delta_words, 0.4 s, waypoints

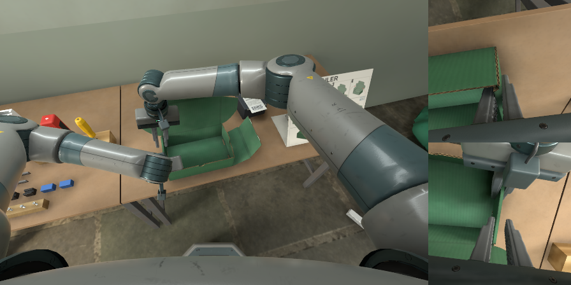R -196 611 405, -14 99 -4, -96 -14 -26, 20. L -187 702 359, -13 87 48, -97 0 -25, 9. Base. Head 0 56. Camera 737, 0 83 55, 100 0 0

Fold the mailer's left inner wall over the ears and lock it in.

R right 0 tipaway 0 close 6 L right 0 close 2 B500500500 E500500
